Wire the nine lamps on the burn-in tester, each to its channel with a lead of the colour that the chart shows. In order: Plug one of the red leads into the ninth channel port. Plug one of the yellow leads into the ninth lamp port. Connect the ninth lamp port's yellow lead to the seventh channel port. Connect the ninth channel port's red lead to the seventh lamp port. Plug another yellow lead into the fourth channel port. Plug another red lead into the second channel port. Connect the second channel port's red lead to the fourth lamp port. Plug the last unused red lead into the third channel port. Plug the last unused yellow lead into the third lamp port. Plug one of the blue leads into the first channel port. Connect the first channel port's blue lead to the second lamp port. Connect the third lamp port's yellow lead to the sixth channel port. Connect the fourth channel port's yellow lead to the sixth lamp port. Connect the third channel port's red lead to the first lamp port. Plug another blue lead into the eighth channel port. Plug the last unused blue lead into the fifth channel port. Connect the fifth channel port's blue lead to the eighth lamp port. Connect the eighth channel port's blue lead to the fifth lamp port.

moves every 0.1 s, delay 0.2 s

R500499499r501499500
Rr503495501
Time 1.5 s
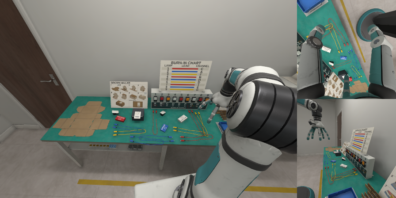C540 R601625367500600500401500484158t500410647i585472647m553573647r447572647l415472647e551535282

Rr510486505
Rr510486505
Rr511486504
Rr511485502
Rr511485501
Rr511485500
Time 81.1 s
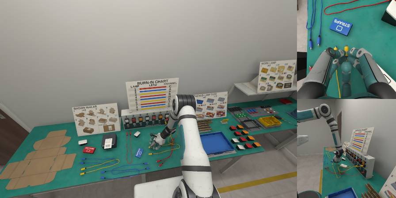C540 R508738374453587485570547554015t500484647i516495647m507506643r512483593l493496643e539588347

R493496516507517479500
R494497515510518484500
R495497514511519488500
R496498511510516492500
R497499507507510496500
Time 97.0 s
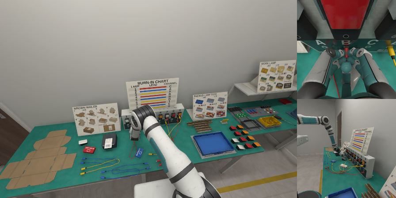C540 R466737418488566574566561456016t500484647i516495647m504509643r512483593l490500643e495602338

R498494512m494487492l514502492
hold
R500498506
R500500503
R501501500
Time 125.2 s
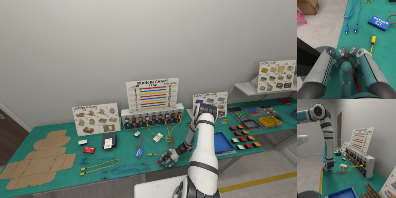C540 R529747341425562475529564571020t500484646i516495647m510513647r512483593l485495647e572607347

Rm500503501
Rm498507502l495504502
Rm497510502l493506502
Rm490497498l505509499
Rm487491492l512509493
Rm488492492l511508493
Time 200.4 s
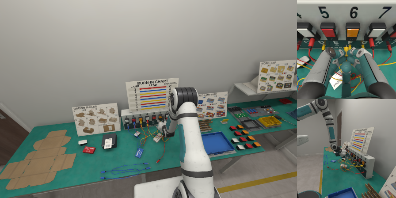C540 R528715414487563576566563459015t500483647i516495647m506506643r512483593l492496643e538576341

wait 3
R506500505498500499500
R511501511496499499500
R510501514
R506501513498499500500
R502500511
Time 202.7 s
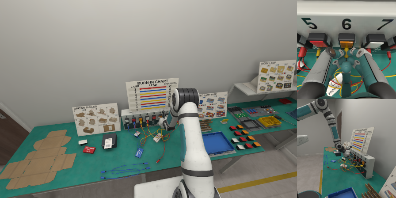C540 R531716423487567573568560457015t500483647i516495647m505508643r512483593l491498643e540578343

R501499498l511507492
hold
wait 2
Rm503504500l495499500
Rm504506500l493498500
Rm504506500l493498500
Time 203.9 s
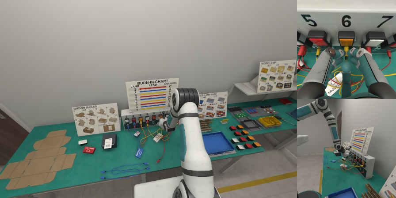C540 R531716422487567573568560457021t500483647i516495647m511515645r512483593l483494645e540578342

hold
Rm500500501
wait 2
R503491488
R505484477500499500500
R506489473501490500500
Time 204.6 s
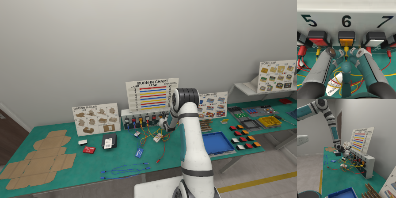C540 R532714419487567573568560457020t500483647i516495647m510513647r512483593l484495646e541577341

R506500472501480501500
R506506472500474502500
R506507472500472502500
R506506471500471501500
R505504469500470501500
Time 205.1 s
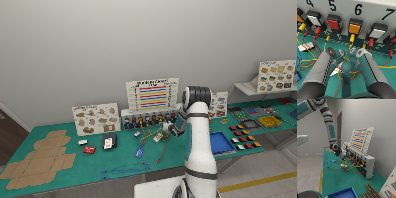C540 R534715404458566563578561487020t500483647i516495647m510513647r512483593l484495646e553575339

R505502468500469502500
R505502468500468502500
R505503467500467502500
R504502467500467502500
R504502467500467501500
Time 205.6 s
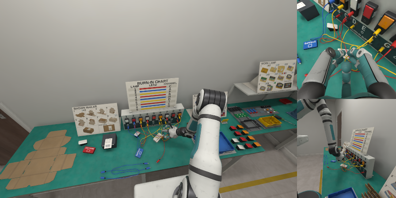C540 R535716387429564530571563532020t500483647i516495647m510513647r512483593l484495646e567579338

R504503467500467501500
R504504468500467501500
R503508469500467501500
R502513471500467501500
R501519474500467501500
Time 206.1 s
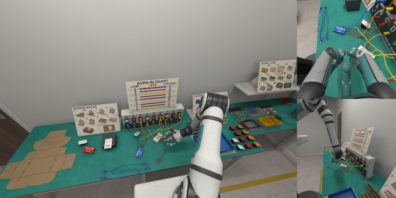C540 R537718370423563490543563564020t500483647i516495647m510513647r512483593l485495646e571585340

R501524479500471501500
R500527482500479501500
R500526484500488500500
R501523485500495500500
R501517489
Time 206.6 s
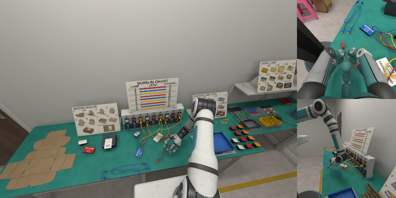C540 R537731358433561458510564576020t500483647i516495647m510513647r512483593l484495646e567599346

hold
R500501499
hold
hold
hold
hold
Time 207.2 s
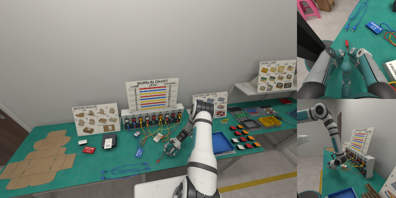C540 R538735356434561457509564576020t500483647i516495647m510513647r512483593l484495646e568602347

hold
R492503494500499500500
R483507489
R475511486501499499500
R474513485501499499500
R478518486
R485522491
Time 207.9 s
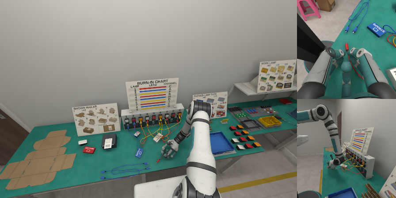C540 R530739351435562456508563577020t500483647i516495647m510513647r512483593l484495646e562604349

R492520495
R497514497
R500507498
hold
Rm497504501l498503502
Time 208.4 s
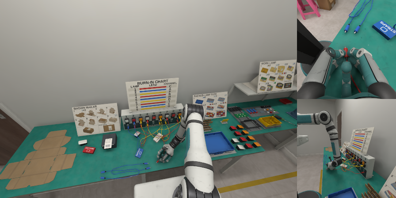C540 R524749348435562456508564577019t500483647i516495647m511511646r512483593l486493646e560611351

Rm496506501l496505502
Rm491497499l506507499
Rm488491492l513509491
Rm489492493l512508492
Rm494498496l505505495
Rl504505497
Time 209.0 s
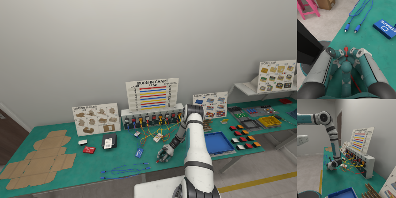C540 R524749348435562456508563577016t500483646i516495647m506508644r512483593l492498644e560611351

Rm494499498l504504497
Rm494499498
hold
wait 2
Rm491488490l514504490
hold
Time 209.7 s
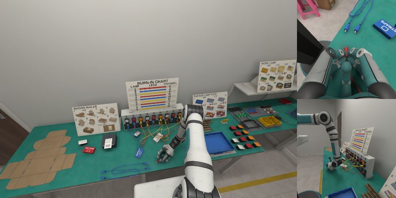C540 R524749348435562456508563577016t500483646i516495647m506508644r512483593l491498644e560611351

Rm491489491
Rm491492492l511506491
Rl511507491
hold
hold
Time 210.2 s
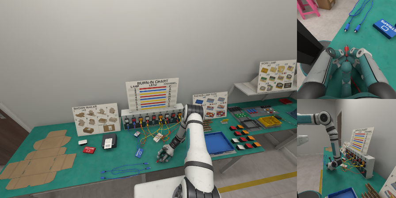C540 R524749348435562456508563577015t500483647i516495647m507506643r512483593l493496643e560611351

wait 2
R501489501
R502477503
R502469505500504501500
R500466507499511502500
R498467508498524503500
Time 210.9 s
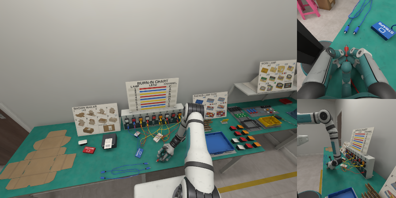C540 R525743349435562457509563577015t500483647i516495647m507506643r512483593l493496643e560604350

R496469509497535504500
R493467512496541504500
R490464515496543503500
R487463516496540501500
R483465517497536498500
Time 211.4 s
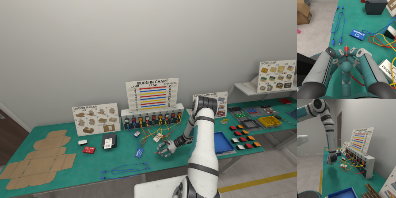C540 R520723357418557502549569554015t500483647i516495647m507506643r512483593l493496643e567586342

R475470517499531495500
R468476516500525494500
R462484515500520494500
R458490514501517493500
R456493513502516493500
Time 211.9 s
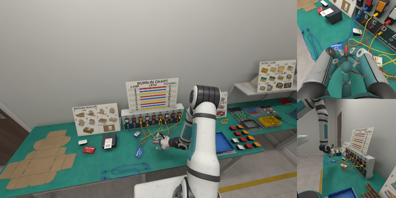C540 R507709368435564541574564518015t500483647i516495647m507506643r512483593l493496643e548568335

R456494513503516494500
R456494513503516495500
R456494513503516496500
R456496515504518498500
R457498517504520500500
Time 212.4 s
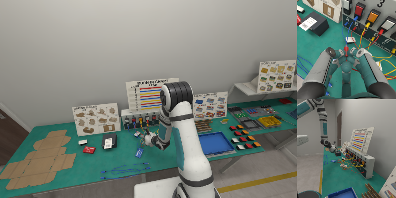C540 R485706376457568560583556497015t500483647i516495647m507506643r512483593l493496643e517563327

R460502520502522502500
R463504522502523504500
R470506520501521505500
R476507518500518505500
R477510522500512504500
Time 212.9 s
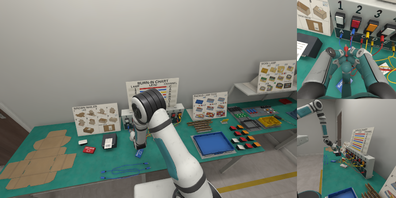C540 R467707387479564574575559470015t500483647i516495647m507506643r512483593l493497643e496569320

R477514527501506502500
R482515526
R489512520
R496506511
hold
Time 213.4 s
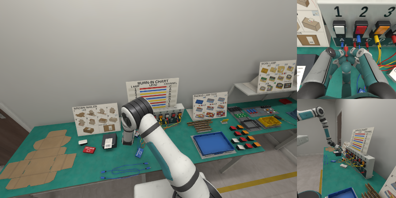C540 R456714400488563577567562459015t500483647i516495647m507506643r512483593l493497643e489580324

hold
hold
hold
hold
hold
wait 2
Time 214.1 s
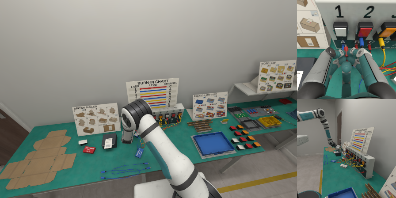C540 R456715401488563577567562459015t500483647i516495647m507506643r512483593l493497643e489581324

hold
R501498499
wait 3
R497500503498503500500
R492500506496506500500
R489501506496507499500
R490501506496506499500
R493500507497503500500
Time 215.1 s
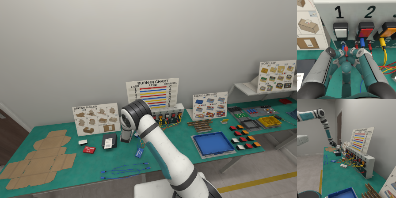C540 R453716403492566575564561453015t500483647i516495647m507506643r512483593l493497643e488583324

R496498509
R499499508
R499499507
R500498506
R499497508
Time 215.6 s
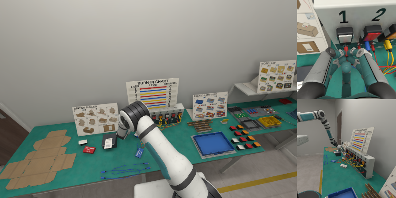C540 R450716408496569573563558449015t500483647i516495647m507506643r512483593l493497643e487585325

R499496509
R499495510
R500495511
R499495512l514501491
R499495511m494487491
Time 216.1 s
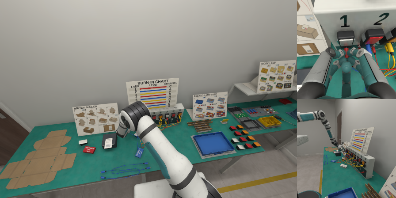C540 R450716411496569572563558448016t500483647i516495647m505510644r512483593l491501643e488585326

R500496507m493488492l513502491
R500498505
R500500502l514501491
R501501498
R502501495
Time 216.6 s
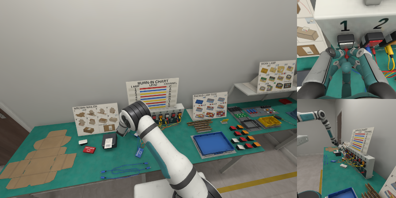C540 R450716411496569572563558448016t500483647i516495647m506509643r512483593l491501642e488585326

hold
hold
R501498498
hold
hold
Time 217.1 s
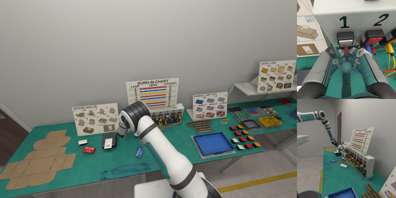C540 R450716410496568573563559449016t500483647i516495647m508506643r512483593l493497642e488585325

Rm503504500l495499500
Rm504506500l493498500
Rm504506500
Rm504506500l493497500
Rm502504500l495498502
Rm500501500l497499502
hold
